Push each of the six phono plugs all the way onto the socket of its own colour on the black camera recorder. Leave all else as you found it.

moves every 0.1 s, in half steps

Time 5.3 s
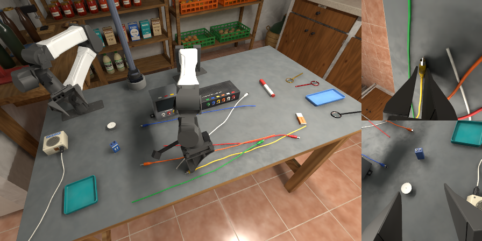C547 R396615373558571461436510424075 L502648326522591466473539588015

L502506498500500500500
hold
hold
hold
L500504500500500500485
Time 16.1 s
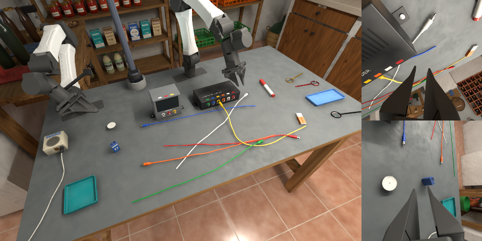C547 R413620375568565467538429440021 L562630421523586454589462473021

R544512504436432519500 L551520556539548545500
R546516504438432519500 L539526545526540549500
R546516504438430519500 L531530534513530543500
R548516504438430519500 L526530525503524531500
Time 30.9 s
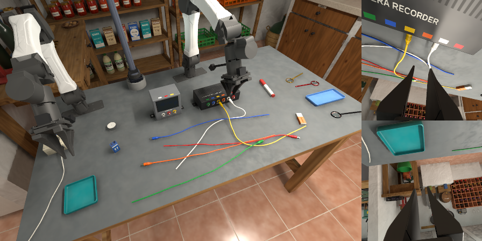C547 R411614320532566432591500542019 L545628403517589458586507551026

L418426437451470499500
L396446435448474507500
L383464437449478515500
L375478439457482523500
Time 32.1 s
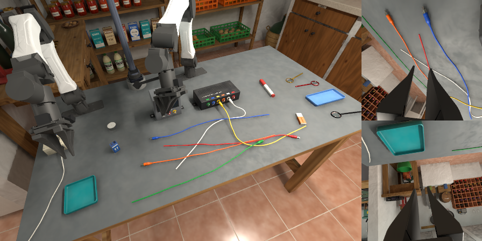C547 R411614320532566432591500542019 L476622368513588455538537585026

L407582465558458492500
L433590478547460486500
L455586488535466484500
L477572494522474488500
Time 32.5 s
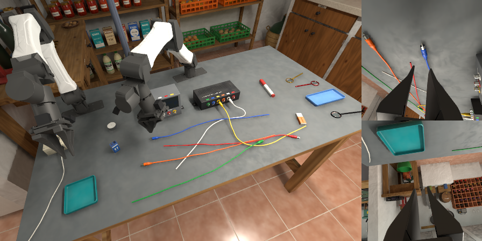C547 R411614320532566432591500542019 L465636364526595484519511597026

L491556496512482492500
L498534498505490495500
hold
hold
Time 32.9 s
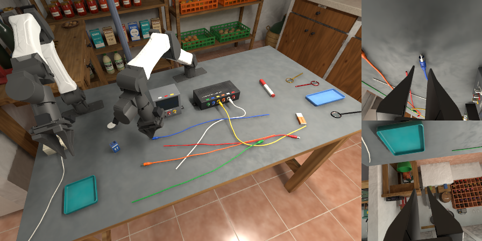C547 R411614320532566432591500542019 L464643363531595492512505599026

hold
L504508499499488504500
L508514499501478508500
L508518501500472510500
L508516499501474508500
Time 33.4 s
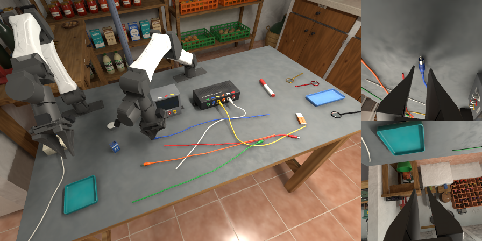C547 R411614320532566432591500542019 L465645363528596495500505600026

L506516499501482506500
L504516499
hold
hold
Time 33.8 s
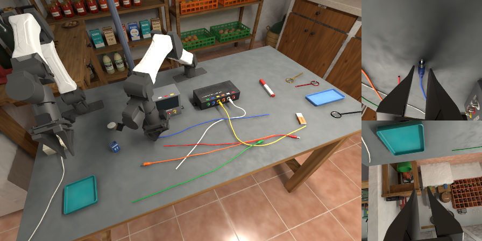C547 R411614320532566432591500542019 L466648363526597498493504600026

hold
hold
L498502500500500500490
hold
L498502498
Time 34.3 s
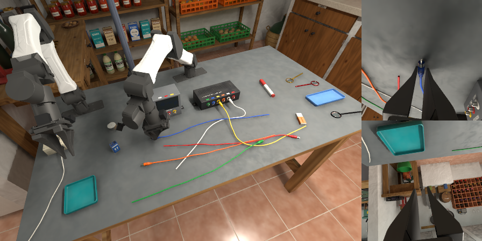C547 R411614320532566432591500542019 L466648364526596498493504600016

hold
L500502498498498502485
hold
L498502500500500500500
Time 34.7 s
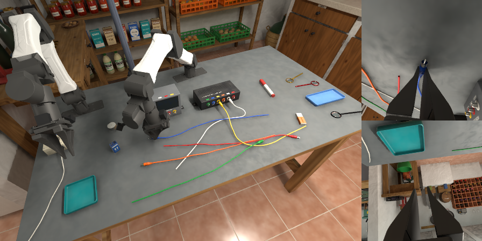C547 R411614320532566432591500542019 L466648363526597497492505600010

hold
hold
L502478500495506503500
L508452501491514506500
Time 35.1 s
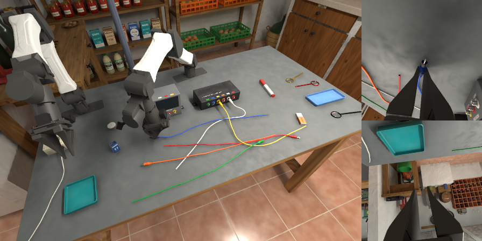C547 R411614320532566432591500542019 L466646364525597495495506600010

L513428504478526510500
L519418505465534514500
L531412508453540512500
L543410510446540509500
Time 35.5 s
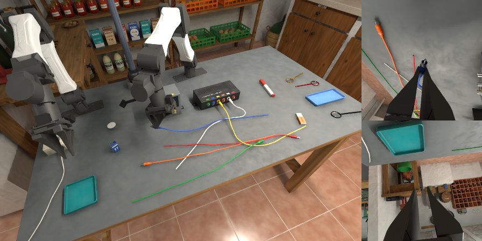C547 R411614320532566432591500542019 L471630364513594467515531594010

L566420518441538500500
L589432526441536489500
L609452536447532478500
L621466540455528470500
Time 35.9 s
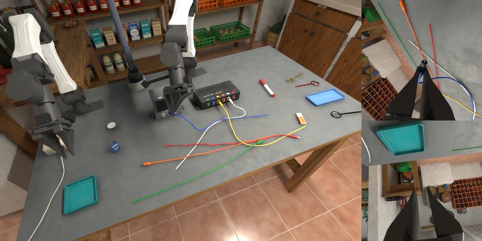C547 R411614320532566432591500542019 L488618369508574433538559571010

L629482539472524461500
L631494538492522456500
L631508540514522458500
L628518543531524461500
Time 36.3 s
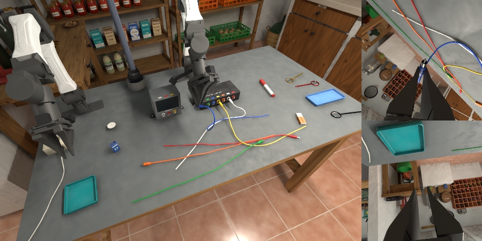C547 R411614320532566432591500542019 L513618376517569430563547562010

L620534548548526470500
L607552551557528478500
L579572549559534488500
L553586544558538496500
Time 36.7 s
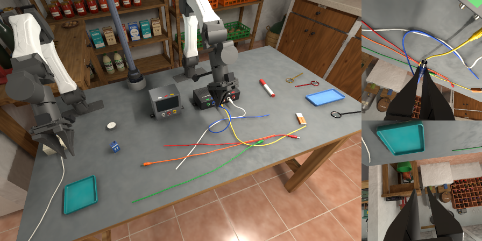C547 R411614320532566432591500542019 L531628385516588455580515558010

L534588539549540501500
L520578534538538503500
L506554534524528502500
L496534536512520500500
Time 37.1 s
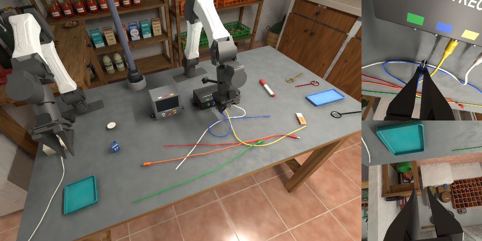C547 R411614320532566432591500542019 L534641392508596473591504542010

L492516533
L491508527502506500500
L493502515
hold
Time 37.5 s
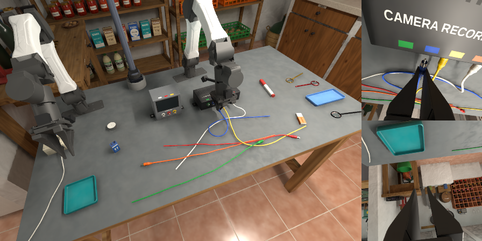C547 R411614320532566432591500542019 L533643396507596474592504539010

L500500502500500500500
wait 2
L496500509
L493500517
L493500515
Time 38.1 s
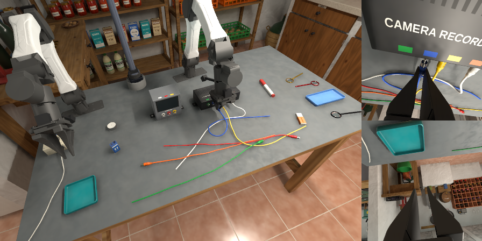C547 R411614320532566432591500542019 L532643398507596474592504539010

L497500506
hold
hold
L497498504
L494498509502500500500
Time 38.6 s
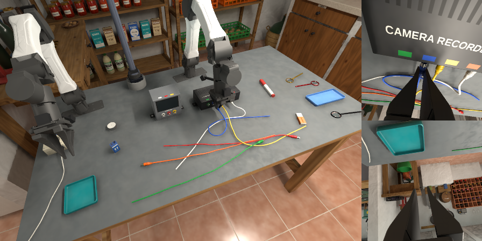C547 R411614320532566432591500542019 L532643399507596474592504539010

L488500530509500504500
L481502547517500507500
L481502549519500507500
hold
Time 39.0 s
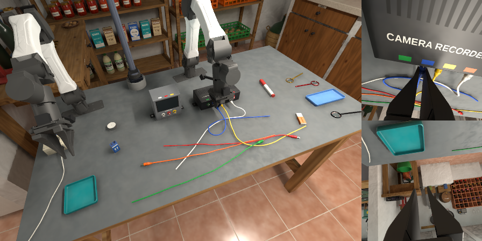C547 R411614320532566432591500542019 L531643401506597476592504538010

hold
L470500578530500512500
L457498618546500518500
L440488664566500526500
L423478704587502534500
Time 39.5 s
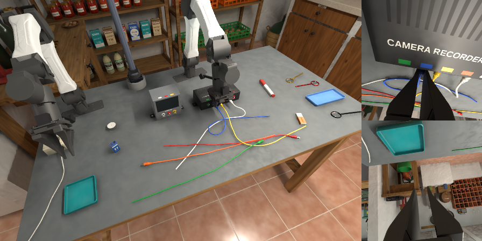C547 R411614320532566432591500542019 L530643404505597478592504539010

L421476705587502534500
L425478696584500531500
L442486652565500524500
L464496599542500516500
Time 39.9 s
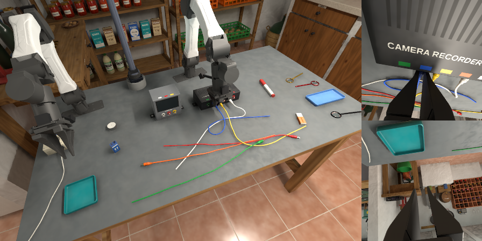C547 R411614320532566432591500542019 L530643404506597477592504539010

L484494542515500507500
L501490492494500497500
L505490485492500497500
L506490487
L504490491494500497500
hold
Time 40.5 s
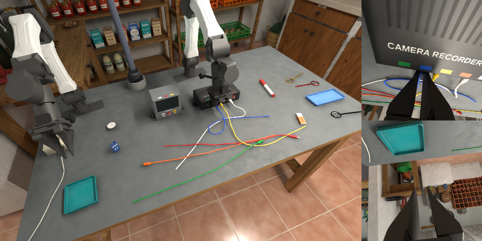C547 R411614320532566432591500542019 L530643402507596474592504538010

hold
L502494498498500500500
L499496504502500500511
L499496504
L499496504
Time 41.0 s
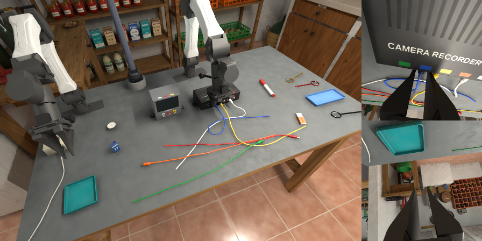C547 R411614320532566432591500542019 L530643403507596474592504539021

hold
hold
hold
L507480493498504498500
L513460484495512495500
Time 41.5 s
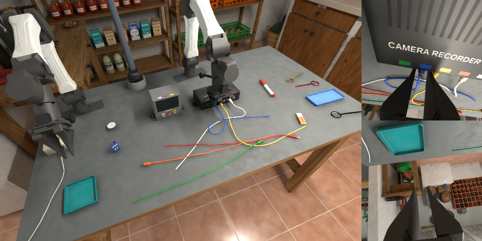C547 R411614320532566432591500542019 L531642402507596474592504538021

L523450472486524487500
L537450466480534478507
L556454457469542466500
L575458446461548455500
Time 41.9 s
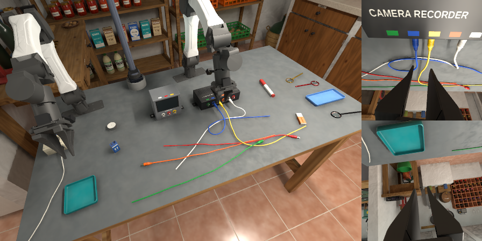C547 R411614320532566432591500542019 L537632396513591460598495519028

L590466441459550444500
L600472439463550436500
L608482440475548433500
L616488439490548429500
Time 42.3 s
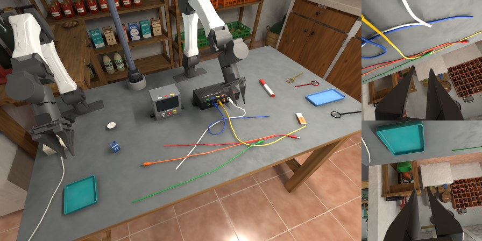C547 R411614320532566432591500542019 L556627385527570434590458492028

L622496440510546435500
L622504442526546444500
L620512442544550457500
L613520445556552469500
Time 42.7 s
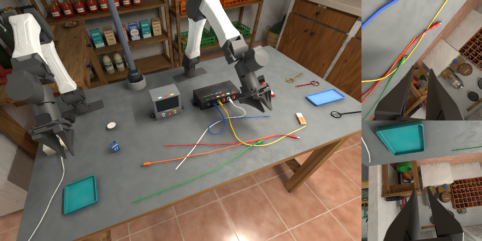C547 R411614320532566432591500542019 L579627373532568434561432460028

L606534450564554483500
L594548460564552493500
L568560471553548499500
L544564483540542503500
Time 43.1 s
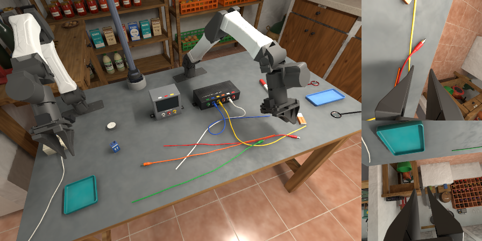C547 R411614320532566432591500542019 L597634364519588456535452420028

L526560488528532503500
L516546491516524501500
L507530493
L503514494502506500500
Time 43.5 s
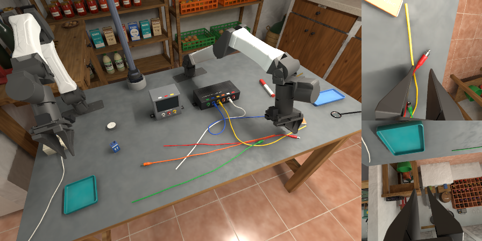C547 R411614320532566432591500542019 L601643363512593465521463409028

L502504498
hold
L500502500500500500496
L504506499
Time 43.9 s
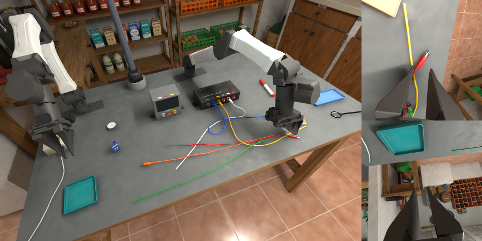C547 R411614320532566432591500542019 L601644363512593465521463409024

L511512498498502500500
L511514496
L507514495
L503514494
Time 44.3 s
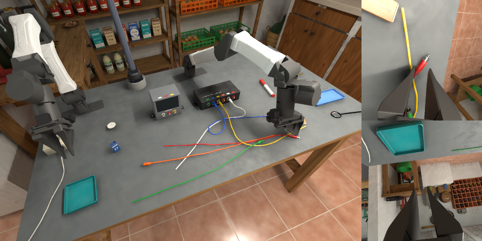C547 R411614320532566432591500542019 L602646362512593465520463409024

L503510494
hold
hold
hold
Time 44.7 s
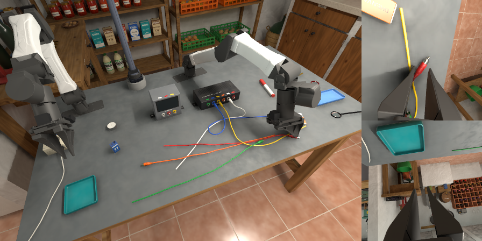C547 R411614320532566432591500542019 L603647362512593465520463409024

L499506496498500500491
L497508491
L499510494
L501508496
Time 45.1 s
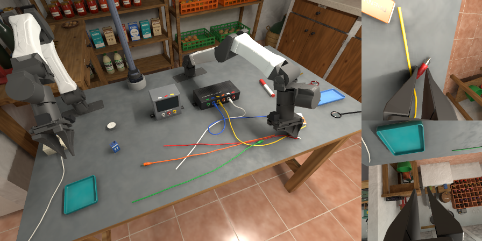C547 R411614320532566432591500542019 L603648361512592464520462410015

hold
hold
hold
L498508500
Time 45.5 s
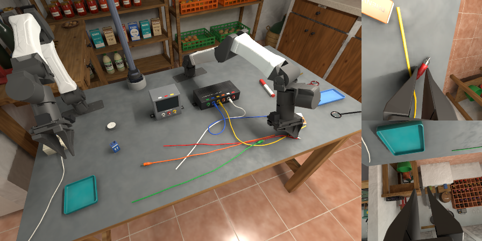C547 R411614320532566432591500542019 L603648360512592464520462410015

L498510500500498502493
L498510502502498502485
hold
hold
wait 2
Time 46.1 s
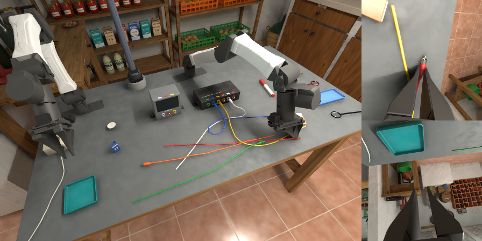C547 R411614320532566432591500542019 L603648359513592462520460410009

L492492513505492505500
L486476524509484506500
L475476546515470507500
L461486568519458509500
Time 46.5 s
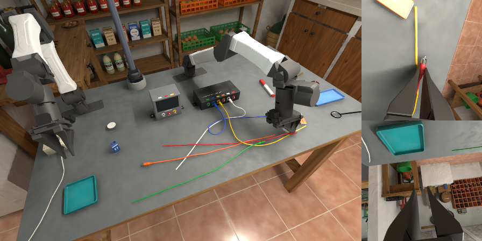C547 R411614320532566432591500542019 L601645364514594469530466411009

L455494581521450508500
L453502583521450506500
L464512563516460503500
L479522539512472500500
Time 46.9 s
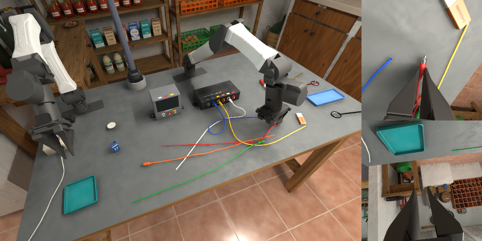C547 R411614320532566432591500542019 L593646378518597486559479422009

L491518519506484499500
L497508508
hold
hold
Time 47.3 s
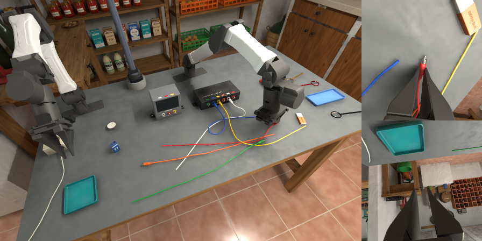C547 R411614320532566432591500542019 L592648380519598489562480424009

L500500500500498500510
L500500500500498500506
hold
hold
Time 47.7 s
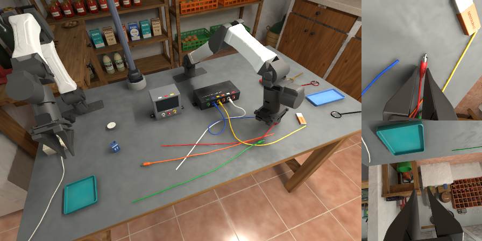C547 R411614320532566432591500542019 L592648380519598489563480425015

L500502502500500502500
L502504502496504513500
L504506503489508527500
L505506505486508532500
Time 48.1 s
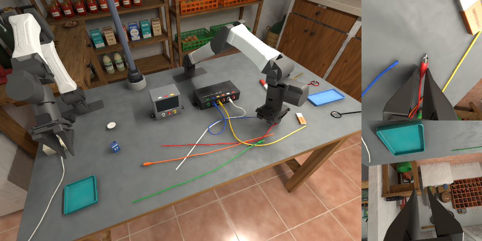C547 R411614320532566432591500542019 L593648380508598484562483424015

L503506505486508532500
L501504504490506523500
hold
L502502502
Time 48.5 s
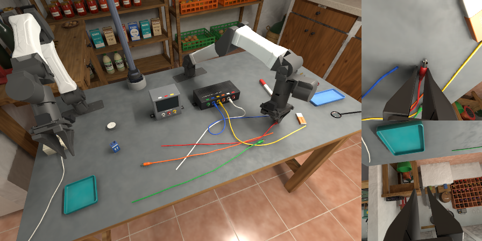C547 R411614320532566432591500542019 L593649381495598478562486423015

hold
hold
hold
hold
